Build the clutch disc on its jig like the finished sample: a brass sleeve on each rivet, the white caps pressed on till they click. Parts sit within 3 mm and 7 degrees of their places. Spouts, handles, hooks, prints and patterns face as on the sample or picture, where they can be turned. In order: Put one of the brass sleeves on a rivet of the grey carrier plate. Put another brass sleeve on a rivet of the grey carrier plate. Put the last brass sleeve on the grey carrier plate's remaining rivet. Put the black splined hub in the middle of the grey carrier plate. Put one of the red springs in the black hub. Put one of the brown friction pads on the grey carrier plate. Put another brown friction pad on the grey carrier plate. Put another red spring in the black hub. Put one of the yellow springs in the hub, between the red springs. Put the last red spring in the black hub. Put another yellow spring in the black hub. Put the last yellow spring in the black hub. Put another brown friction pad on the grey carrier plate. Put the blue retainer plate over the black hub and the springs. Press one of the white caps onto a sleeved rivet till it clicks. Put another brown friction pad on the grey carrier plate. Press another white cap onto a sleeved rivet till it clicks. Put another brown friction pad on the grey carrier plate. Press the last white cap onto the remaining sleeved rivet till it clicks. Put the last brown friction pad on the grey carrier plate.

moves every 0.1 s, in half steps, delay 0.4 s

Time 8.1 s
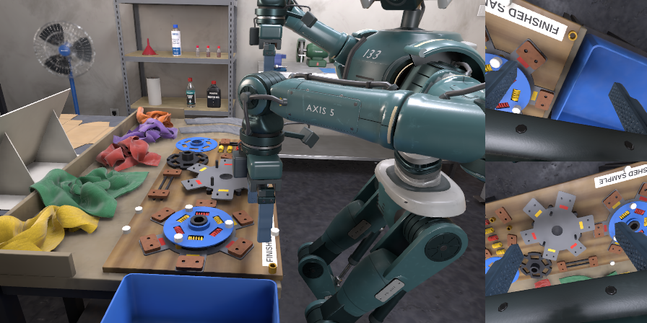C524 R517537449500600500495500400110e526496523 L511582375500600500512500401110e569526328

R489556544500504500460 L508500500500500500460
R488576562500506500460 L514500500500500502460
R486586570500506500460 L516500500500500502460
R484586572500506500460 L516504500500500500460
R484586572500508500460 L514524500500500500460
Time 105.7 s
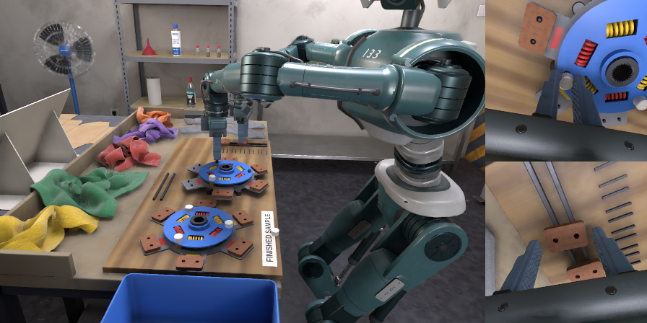C524 R503605539499600500480500402061e560530586 L485598479500600501514501401016e512527410

L500504496
L500506498
L500508500
L500510500
L500510500
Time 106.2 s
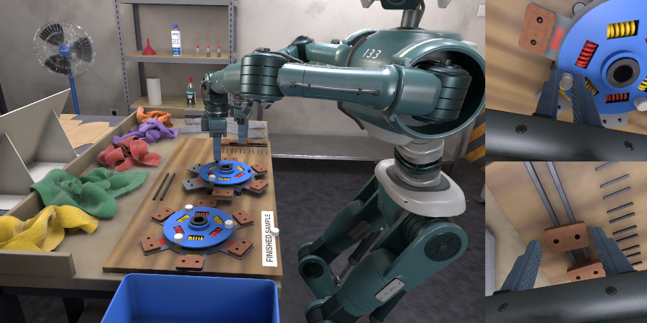C524 R503605539499600500480500402061e560530586 L485598478500600501514501401016e512528410

L500510500
L500510500
L500514500
L500518500
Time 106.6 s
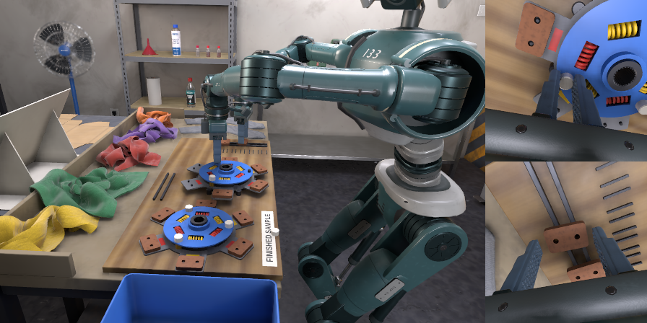C524 R503605539499600500480500402061e560530586 L485600478500600501514501401016e512529410

R498502500
L500518500
hold
hold
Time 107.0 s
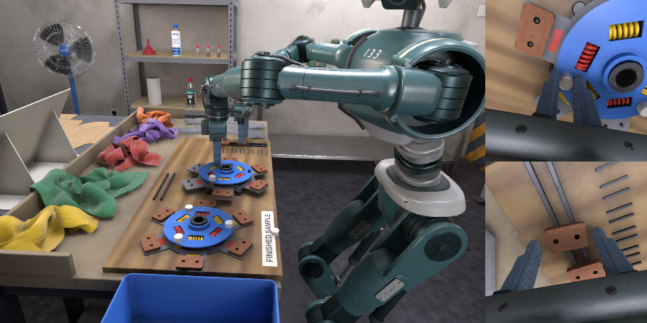C524 R504605539499600500480500402061e560530586 L485601478500600501514501401016e512529410

L500510500
L500502500
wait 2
R500506500
R500512500
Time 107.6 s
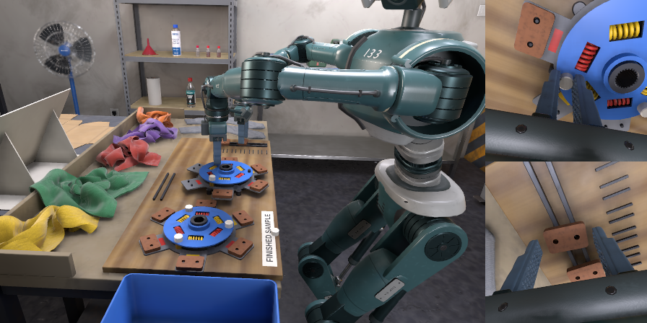C524 R503605539499600500480500402061e559530586 L485601478500600501514501401016e512529410

R500512500
R500510500
hold
hold
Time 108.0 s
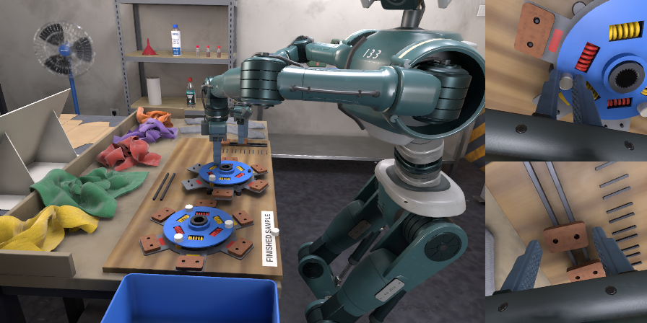C524 R503606539499600500480500402061e559531585 L485601478500600501514501401016e512529410

R500500500500500500476 L500502500500500500510
L500502500500500500508
hold
hold
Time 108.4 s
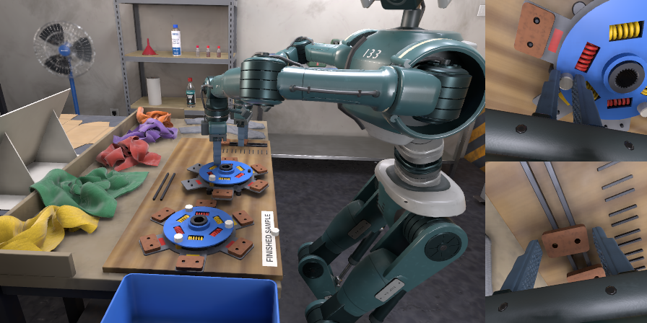C524 R503607539499600500480500402061e559531585 L485601478500600501514501401016e512529410

hold
hold
L500482500
R498496498 L502468494
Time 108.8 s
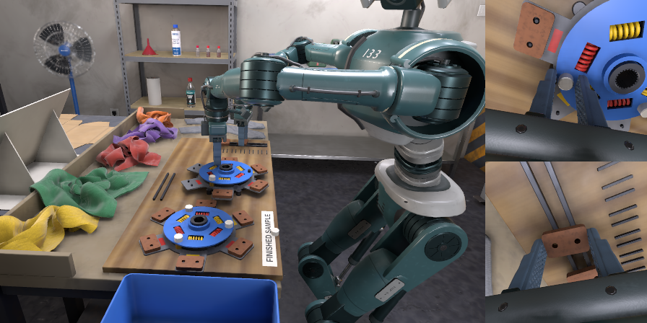C524 R503608539499600500480500402048e559531585 L485601478500600501514501401024e512529410

R492474486500502500500 L513474474
R481454468500506500500e478478487 L527486447500500500505
R464458435500510500500e445478465 L542494417e504478408
R450476407500516500500e419488442 L551498395e513476386
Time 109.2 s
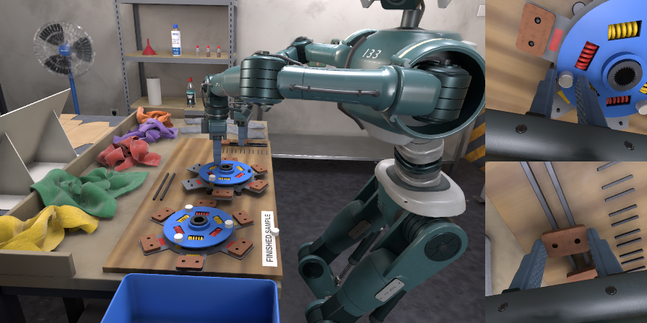C524 R503607539499600500480500402048e559531585 L485597477500600501514501401024e512528409

R443490393500518500500e410496426 L557500385e523480381
R441496393500518500500e416500418 L559502384e533486383
R439498391500518502500 L561500382e545488381
R439500391500518502500 L559500382e555494387
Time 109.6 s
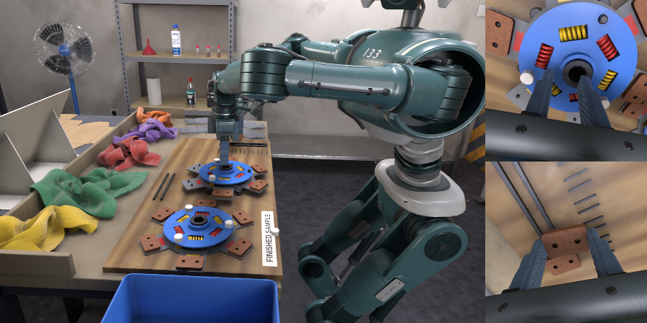C524 R496599526499600500472500404048e547527578 L493595461499600501513501401029e513523390

R441500389500520502500 L559502382e567498388
R441500393500520502500 L559504382e581504388
R448500405498516500500 L559522384e591518394
R456500421498512502500 L555542393e592526412
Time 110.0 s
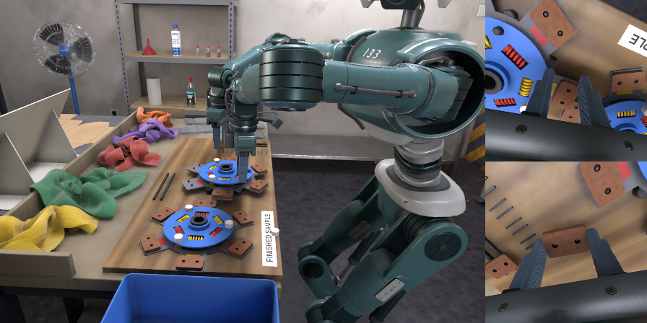C524 R482599502500600500459500409048e529528558 L506596435499600501514501401029e523520364

R473500455500508502500 L540546423
R488500484 L523536455
R496512500 L509520480
R500522502
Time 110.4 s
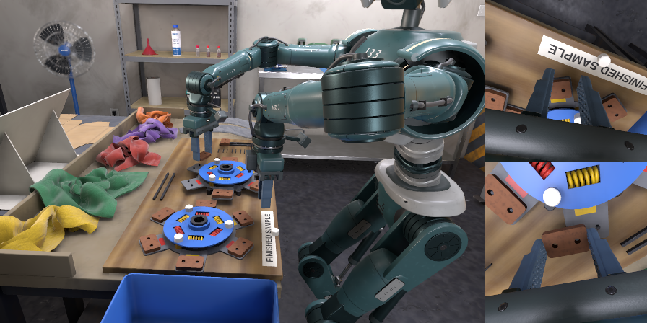C524 R471599480500600500448500415048e520530536 L519600410499600501514501401029e542524341

R500516502
L500500500
hold
hold
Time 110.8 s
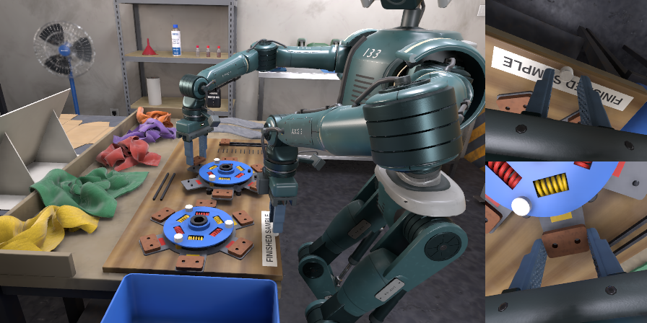C524 R469601478499600500446500416048e519532533 L522606404499600501513501401029e547527337

R500500500
R500502502
R500506502
R500508502
R500508500
R500508500
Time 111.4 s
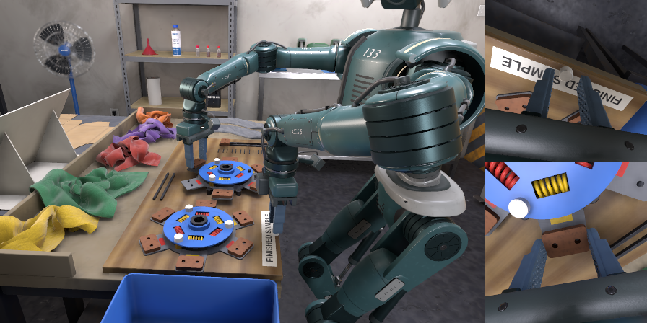C524 R469602478499600500447500415048e519532533 L522606404499600500514500401029e547527337

R500508500
hold
hold
L500510500
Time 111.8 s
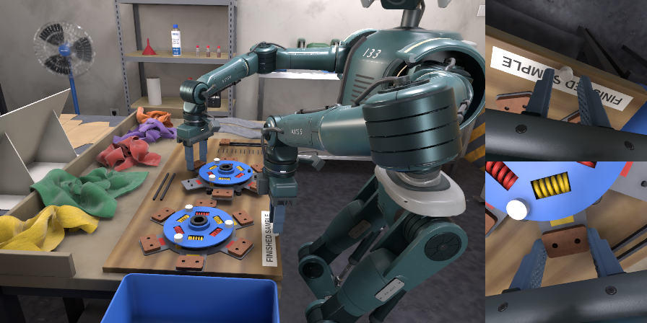C524 R469604479499600500447500415048e519533533 L522606404499600500514500401029e547527337

L500520500
L500520500
L500516500
hold
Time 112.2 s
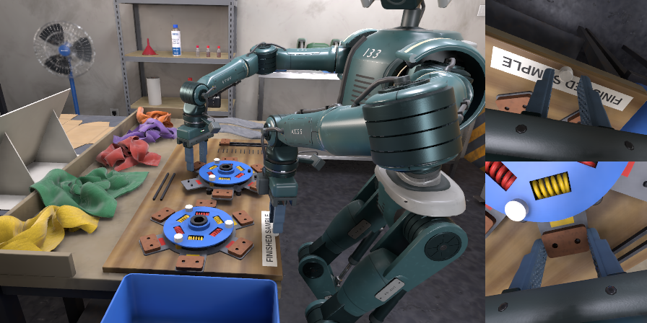C524 R469605479499600500447500415048e519533533 L522606404499600500514500401029e547527337

L500502500
hold
R500500500500500500510 L500500500502500500471
R500500500500500500508
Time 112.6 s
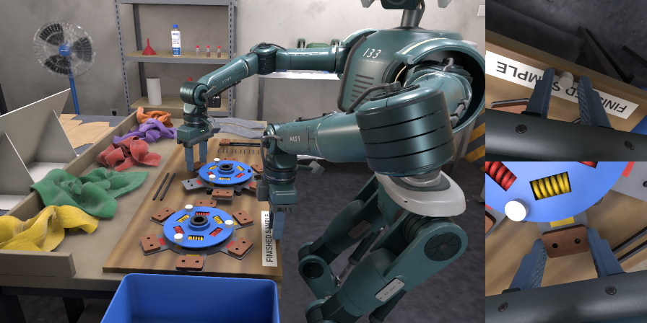C524 R469605479499600500447500415048e519533533 L522610404499600500514500401029e546528338

L500500500
hold
hold
hold
hold
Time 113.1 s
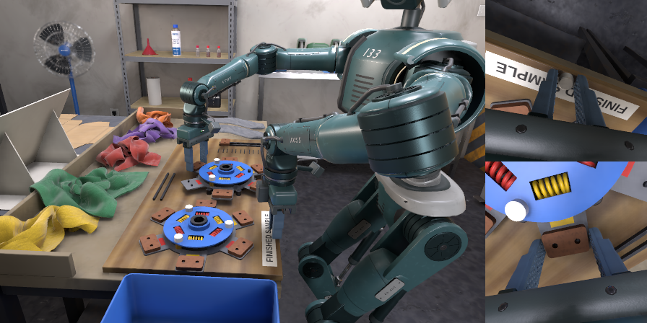C524 R469605479499600500447500415056e519533533 L522610404499600501514501401016e547528337

hold
R500486500 L496482514
R500474504 L491462536
R507480526500494500500 L484448570
R515494552500486500505 L476444599e416464578
R522500581500480500500 L473460615e408468600
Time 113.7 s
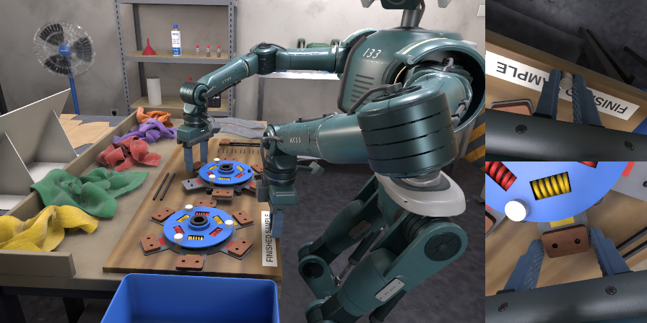C524 R469603479499600500447500415056e519533533 L522608405499600501514501401016e546528338

R529500603500474500500 L471484619500500500500
R533500611500472498500 L473498619
R535500613500472498500 L473502619
R535500613500472500500 L473502617e453506613
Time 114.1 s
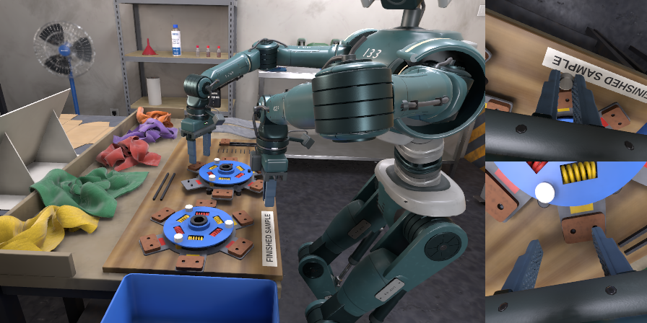C524 R473601493499600500457499410061e522531544 L516597428500600500514500401016e529521354

R533500613500472500500 L475500609e467500603
R533502609502472498500 L480504579
R531506603502474498500 L487506546
R522514575500482500500 L495504520
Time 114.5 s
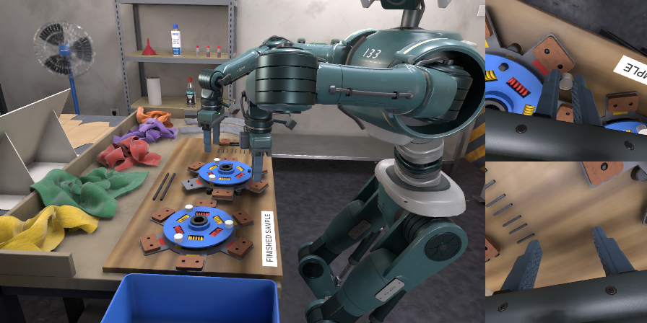C524 R480601515498600500475499403061e534529565 L511597451500600500514500401016e516522379

R513524544500488500500 L498502504
R504520520
hold
hold
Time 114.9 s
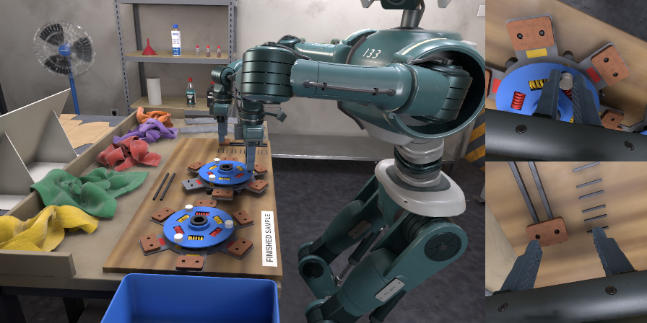C524 R487602536499600500494500400061e547530578 L508598464500600501514501401016e513523391

hold
hold
L500502500
L500504500
L502506500
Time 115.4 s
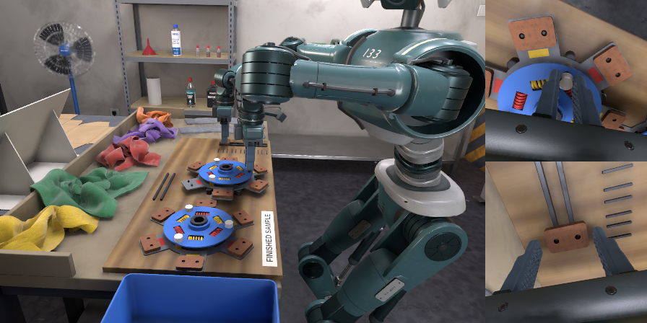C524 R487605539499600500496500400061e549531579 L508598464500600501514501401016e513523391

L502508500
L500508500
L500508500
L500512500
L500512500
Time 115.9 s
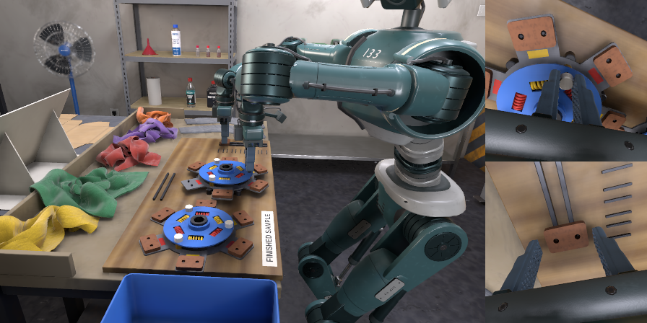C524 R487605539499600500496500400061e549531579 L508599463500600501514501401016e513524391

L500514500
L500518500
L500518500
hold
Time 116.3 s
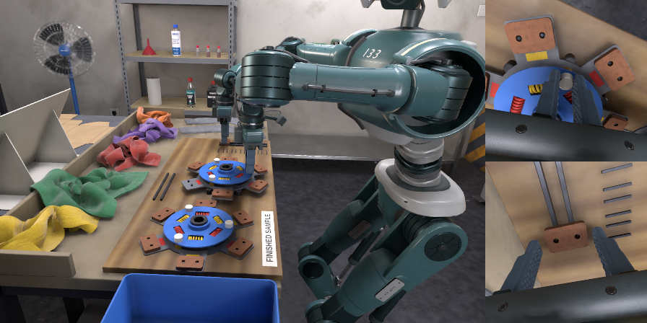C524 R487605539499600500496500400061e548531579 L508601463500600501514501401016e513525391

hold
L502510500
L502504500
L502502500
hold
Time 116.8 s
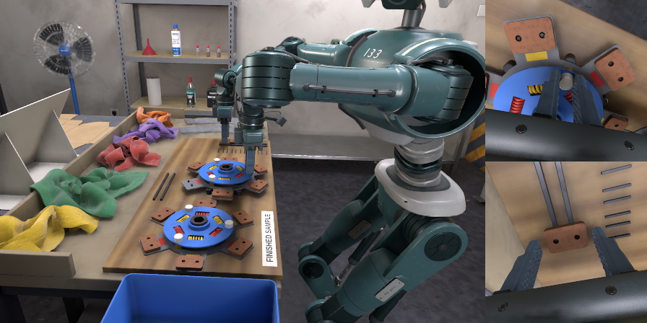C524 R487605539499600500496500400061e548531579 L508601463499600501514501401016e513525391

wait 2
R502506500
R502512500
R500512500
R500510498e496494498
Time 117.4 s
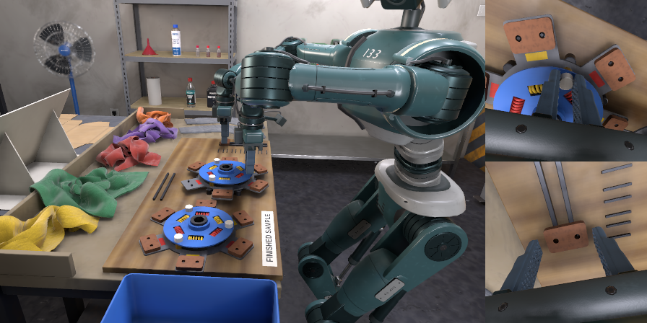C524 R487605539499600500496500400061e548531579 L508601463499600501514501401016e513525391

Re496496496
R500500500
hold
R500500502500500500476 L502502500498500498510
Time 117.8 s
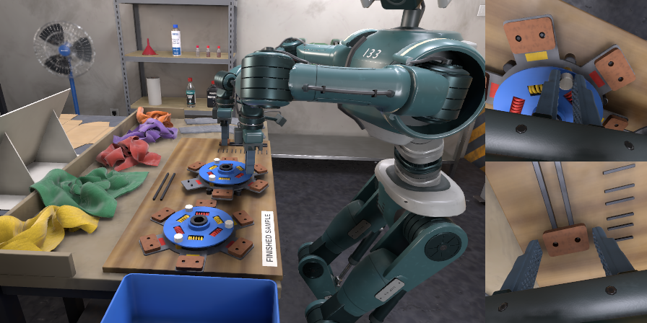C524 R487607539499600500496500400061e548531578 L508601463499600501514501401016e513525391

R500500500 L502502500500500498508
L502502500500500500500
hold
hold
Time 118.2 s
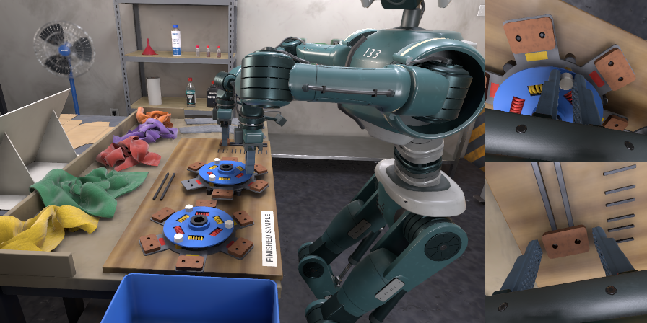C524 R487607539499600500496500400061e548531578 L508601463500600500514501401016e513525392

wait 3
R496474484500498500500 L498474498
R491448464500494500500 L498452490
R486442430500488500500 L501458462
R479452400500482500500 L500476432e518478432
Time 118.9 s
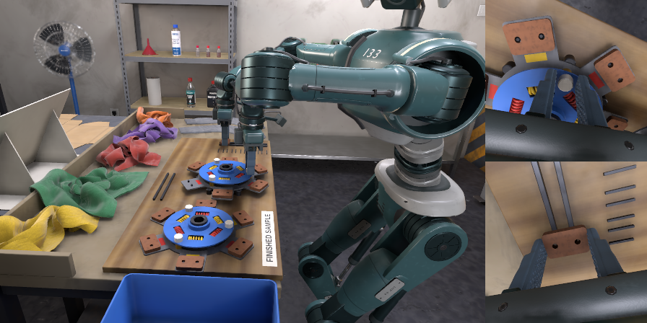C524 R487607539499600500496500400048e548531578 L509601463500600500514500401024e513525392

R475472385502480500500 L500492408
R475492381500480500500e434490422 L501498394
R475500381500480500500e440498417 L501500392
R475500381500480500500e446504411 L499500398
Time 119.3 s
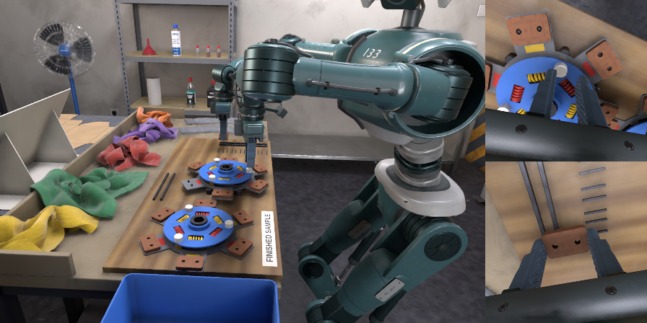C524 R485597527499600500503500400048e541527572 L508593458500600501514501401024e515520383

R475502381498478500500e450506403 L500500424
R473500383498478500500 L501500456
R473500383500480502500 L500500484
R475502381500480502500 L500502496
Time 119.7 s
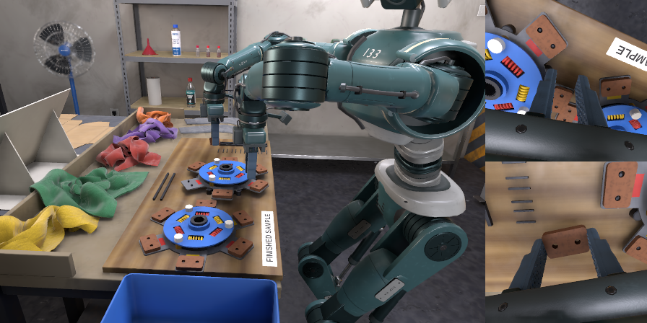C524 R479595501499600500519501402048e527527553 L508592435499600501514501401024e525520361

R475500383498480502500
R477498391498482500500
R482498422500486500500
R489504454500492502500
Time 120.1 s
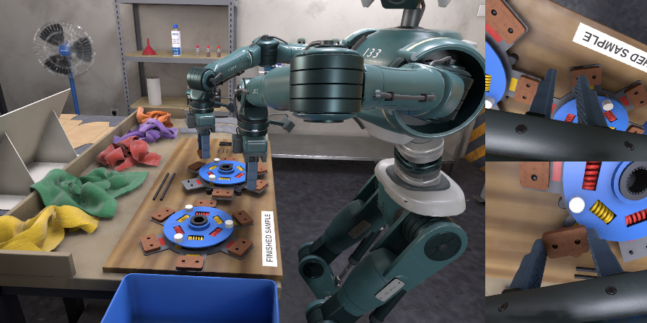C524 R472595471500600500536500407048e518529529 L508593426500600501514501401024e528520356

R494526482
R498546496
R500534500
hold
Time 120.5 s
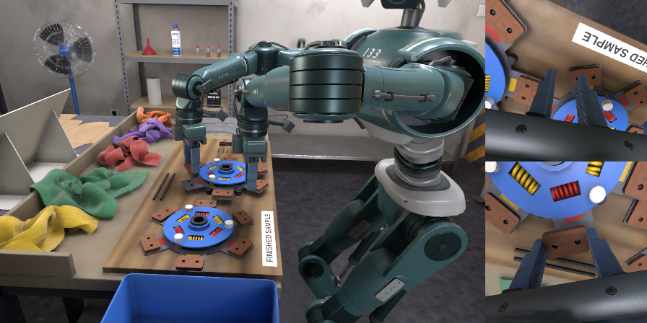C524 R469595453500600500546500411048e518532509 L508593426500600501514501401024e528520356

hold
R500500500500498500500
hold
R500500500500500500500
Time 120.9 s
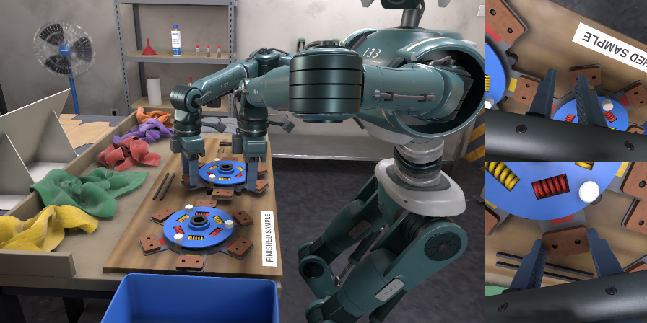C524 R468602452499600500546500411048e518535507 L508593426500600501514501401024e528520356

hold
R500502500
R500504500500498500500
R500506500
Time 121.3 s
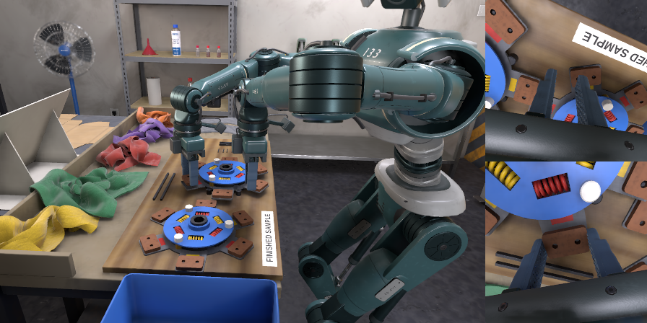C524 R468602452499600500547500412048e518535507 L508593426500600501514501401024e528520356

R500508500
R500508500
R500508500
hold
hold
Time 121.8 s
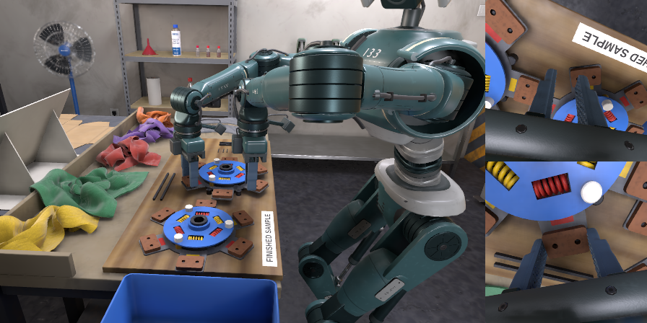C524 R468604452499600500547500412048e518536507 L508593426500600501514501401024e528520356

R500502500500500500510
R500502500500500500508
hold
hold
hold
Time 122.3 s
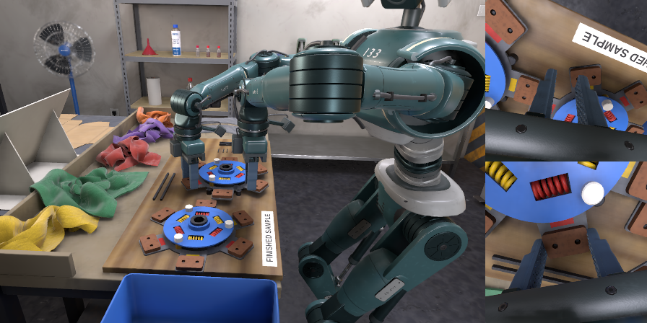C524 R468605452499600500547500412051e518537507 L508593426500600501514501401024e528520356

hold
R500482502
R502462508
R507440532
R513426560500500500484
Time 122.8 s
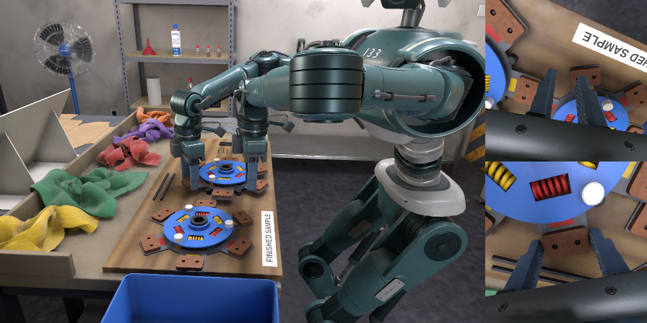C524 R468605452499600500547500412056e518537507 L508593426500600501514501401024e528520356

R518420582
R522424591
R522444597
R522468597
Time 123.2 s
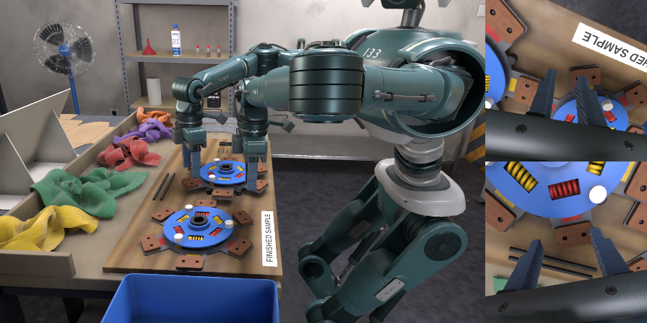C524 R470593459499600500547500412053e518529517 L508593426500600501514501401024e528520356

R522486597e530482589
R524494599
R522498595
R520500588
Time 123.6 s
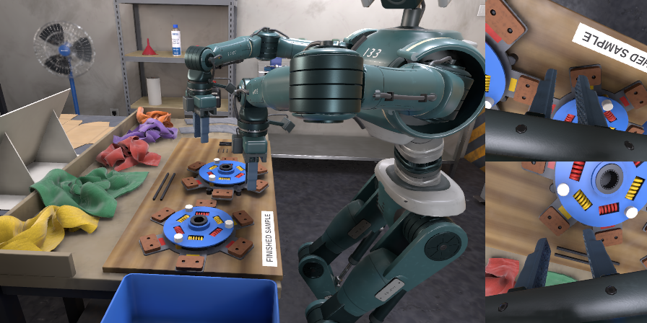C524 R476580483498600499548500412040e521522540 L508593426500600501514501401024e528520356

R516502564
R509502538
R504500516
hold
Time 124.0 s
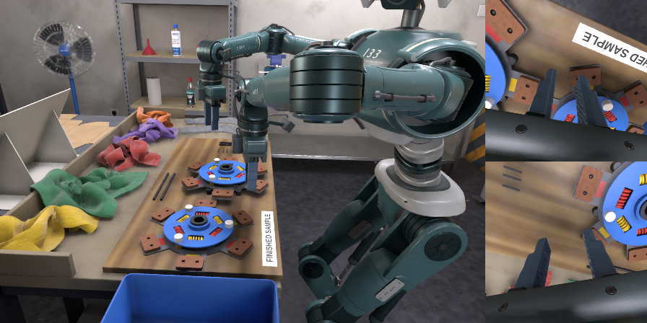C524 R480579501499600499548500412040e530521558 L508593426500600501514501401024e528520356

R500500500
hold
hold
hold
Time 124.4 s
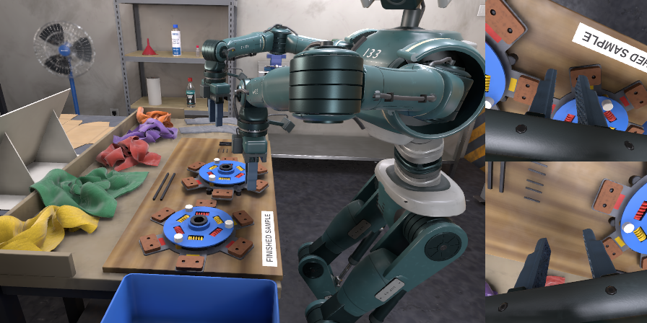C524 R482579506499600500548500412040e533521562 L508593426500600501514501401024e528520356

hold
hold
hold
hold
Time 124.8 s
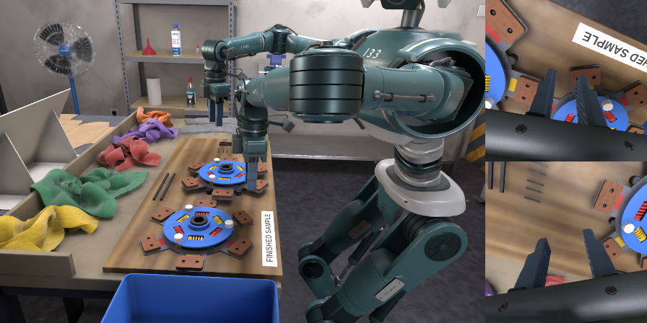C524 R481579506499600500548500412040e533521561 L508593426500600501514501401024e528520356

hold
hold
hold
hold
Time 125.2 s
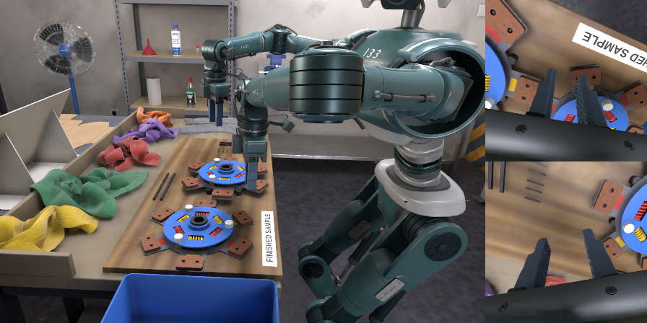C524 R481579506499600500547500412040e533521561 L508593426500600501514501401024e528520356

done
